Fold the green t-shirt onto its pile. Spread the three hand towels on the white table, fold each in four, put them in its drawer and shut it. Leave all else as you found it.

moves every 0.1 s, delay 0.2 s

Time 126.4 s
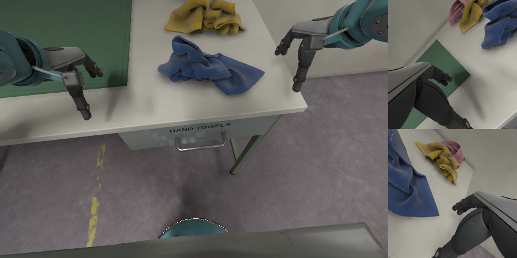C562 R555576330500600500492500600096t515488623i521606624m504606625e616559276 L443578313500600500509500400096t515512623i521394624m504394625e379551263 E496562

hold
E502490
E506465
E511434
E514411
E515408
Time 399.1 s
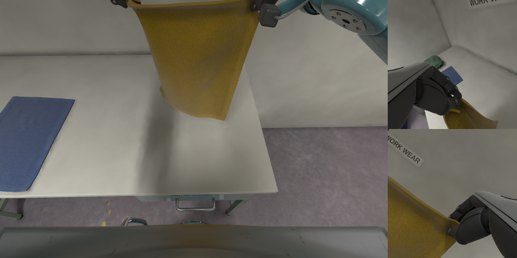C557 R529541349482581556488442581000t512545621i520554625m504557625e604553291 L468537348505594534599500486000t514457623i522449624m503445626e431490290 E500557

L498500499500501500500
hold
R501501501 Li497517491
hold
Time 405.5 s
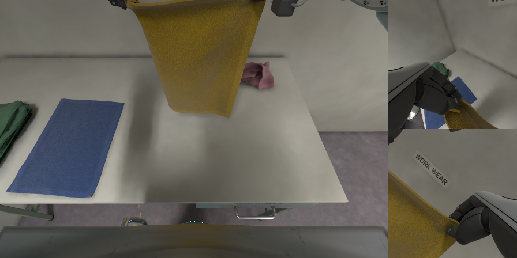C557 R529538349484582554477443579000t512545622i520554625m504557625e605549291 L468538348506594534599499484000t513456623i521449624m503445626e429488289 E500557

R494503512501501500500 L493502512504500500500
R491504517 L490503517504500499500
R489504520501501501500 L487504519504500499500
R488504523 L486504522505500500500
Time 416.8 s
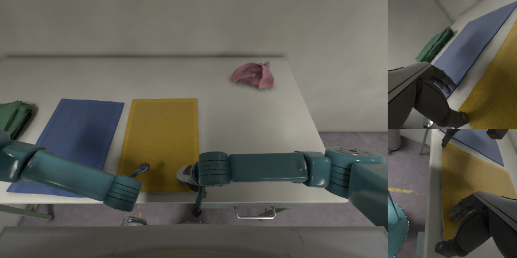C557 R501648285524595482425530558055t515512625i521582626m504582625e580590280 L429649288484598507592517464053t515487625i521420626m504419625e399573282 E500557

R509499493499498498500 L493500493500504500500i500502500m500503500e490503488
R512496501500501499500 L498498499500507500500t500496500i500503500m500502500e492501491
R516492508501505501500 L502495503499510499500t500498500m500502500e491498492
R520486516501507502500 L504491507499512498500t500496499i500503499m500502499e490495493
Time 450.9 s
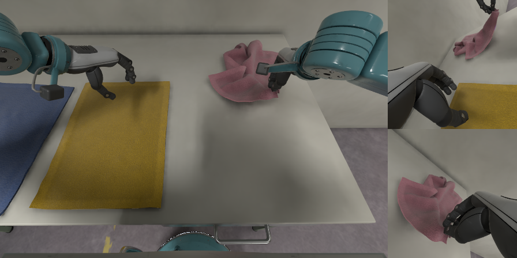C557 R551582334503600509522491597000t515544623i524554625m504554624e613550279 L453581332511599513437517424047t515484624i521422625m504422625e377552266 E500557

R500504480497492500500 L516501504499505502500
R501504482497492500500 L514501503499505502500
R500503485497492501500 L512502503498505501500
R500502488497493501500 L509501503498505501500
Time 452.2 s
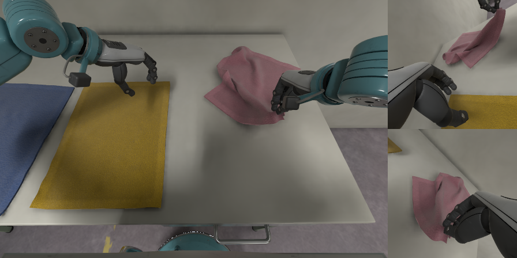C557 R552585317500600500500500600000t516544623i524554625m504554624e621549270 L465582335507600506426509433047t515484624i521422625m504422625e386554277 E500557

L531507511499511502500
L535507513500510501500
L539508514500510501500t500499500
L541509515500511502500t500500501
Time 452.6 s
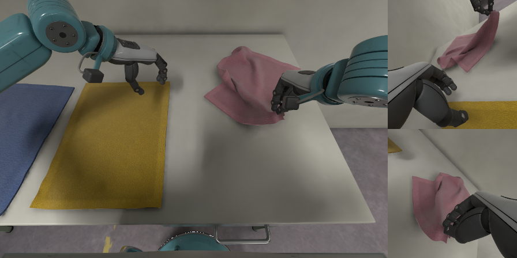C557 R551585317500600500500500600000t516544623i524554625m504554624e621549270 L473584338505600504420507441046t515484624i521423625m504423625e393556283 E500557

L543510516499511502500t500496500i500503500m500502500e542498523
L543510516499510501500t500499500i500501500m500501500
L542511515500510501500
L540512514500510501500
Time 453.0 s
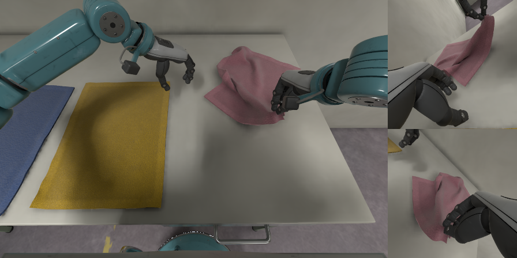C557 R551585317500600500500500600000t515544623i524554625m504554624e621549271 L490588344504600502411504454045t515483625i521424625m504423625e409556293 E500557

L536512513500510501500
L531513512500510501500
L524514509500509501500
L518515507500508501500
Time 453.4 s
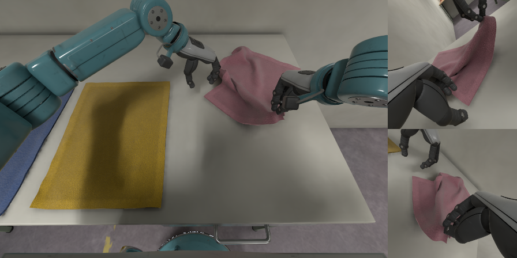C557 R551585317500600500500500600000t515544623i524554625m504554624e621549271 L507593350502600500405502468043t515482624i521424625m504424625e428556299 E500557

L513518505
L510521503
L507520502501500500500
L504516501
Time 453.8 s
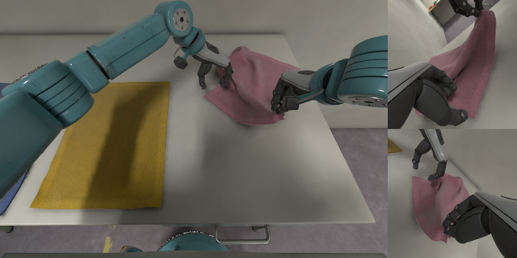C557 R551585317500600500500500600000t515544623i524554625m504554624e621549271 L514599353500600499402500479043t515482624i521424625m504424625e442556300 E500557

L501513500
L500510501
L500508501
L500506500
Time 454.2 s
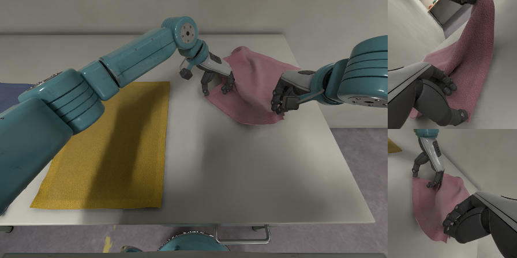C557 R551585317500600500500500600000t515544623i524554625m504554624e621549271 L517607354500600500402500479043t515482624i521424625m504424625e445559299 E500557

Lt500499500
Lt500499500
hold
hold
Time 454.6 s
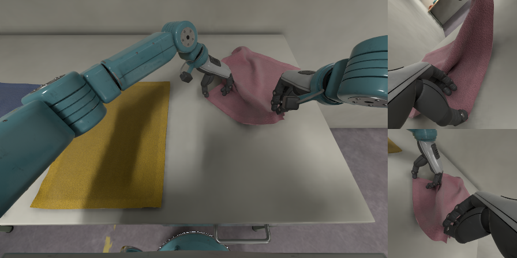C557 R552585317500600500500500600000t515544623i524554625m504554624e621549271 L517609354501600500402501479043t515483624i521425625m504425625e446560299 E500557

Lt500497500i500502500m500501500
Lt501489498i500507499m500503499
Lt501481496i500512498m500506499
Lt501482496i500512498m500507499
Lt501485496i500511498m500507499
Lt500494499i500505499
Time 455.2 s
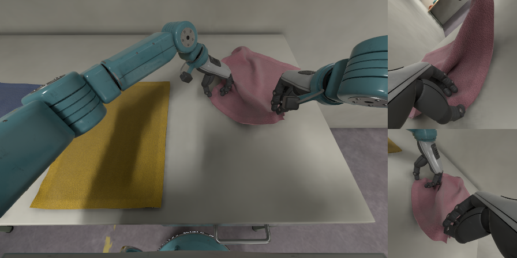C557 R552585317500600500500500600000t515544623i524554625m504554624e621549271 L517609354501600500402501479024t516469622i521433624m504429624e445560299 E500557

Lt500499501m500504500
Lt499504502i500499501m500502501
Li500500501
Lt499503501i500499501m500501501
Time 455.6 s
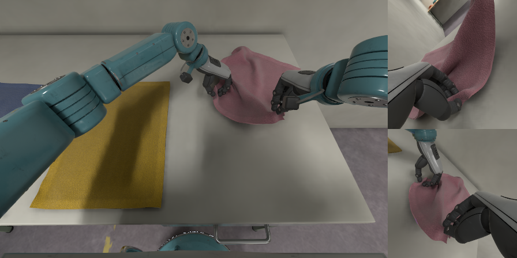C557 R552585317500600500500500600000t515544623i524554625m504554624e621549271 L517609354501600500402501479009t516461621i521440623m504435623e445560299 E500557

Lt500500501i500501500m500502500
hold
Lt501494499i500504499m500503500
Lt501490497i500507499m500504500
Lt502483493i499512496m501507498
Li499511496
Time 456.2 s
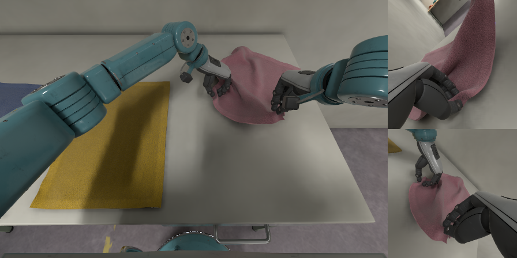C557 R551585317500600500500500600000t515544623i524554625m504554624e621549271 L517609354501600500402501479009t516463622i521441623m504438624e445560299 E500557

Lt502480491i499514495m500507498
Lt502480491m500507498
Lt502478490i499515494m500508498
Lt503476489i499516493
Li499517493m500508497
Lt503476489
Li501518493m501509497
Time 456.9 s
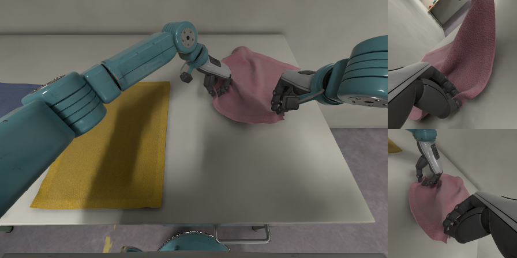C557 R552585317500600500500500600000t515544623i524554625m504554624e621549271 L517609354501600500402501479002t516460622i520444624m504443624e445560299 E500557

Lt504475488
Lt504474488
Li497518492m500509496
Li496517492
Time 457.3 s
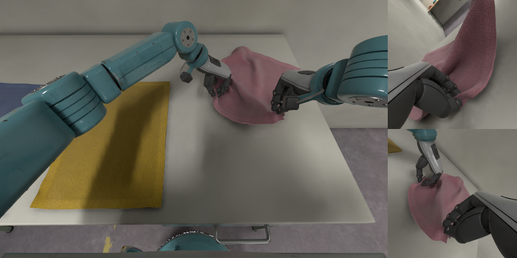C557 R552585317500600500500500600000t515544623i524554625m504554624e621549271 L517609354501600500402501479001t517460622i523445624m505444624e445560299 E500557

Lt502473487
Li496518492
hold
Lm501509496
Lm501510496
Li498519491
R500499501501500500500 L499499500500498500500t503472487
R501496502502499500500 L498493500500496499500
R502493502502498500500 L497485499500494498500
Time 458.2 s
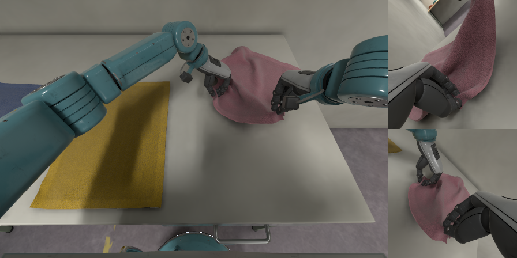C557 R552585317500600500500500600000t515544623i524554625m504554624e621549271 L517609354501600500402501479001t516460623i522445625m504444624e445560299 E500557

R503492502502498500500 L497478499501492498500e483492503
R503491503502498500500 L496476499501492498500m501511495
R504490504502498500500 L496475499500493498500
R504489505502499500500 L496473499500493498500
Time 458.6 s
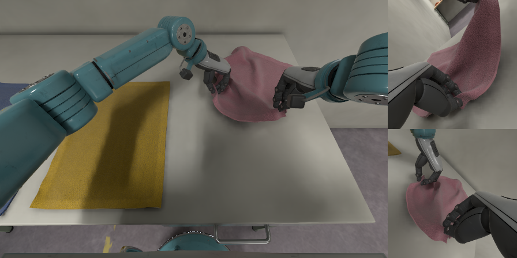C557 R552583318500600503498497600000t515544623i524554625m504554624e622548269 L516605354502600501404503472001t517460623i524445625m504444625e440559299 E500557

R503488505502499500500 L496472500501493498500t502471486
R502487506503498500500 L495473500501492497500
R502486507505497501500 L494474500502490496500
R502485510506497501500 L493474500503489495500
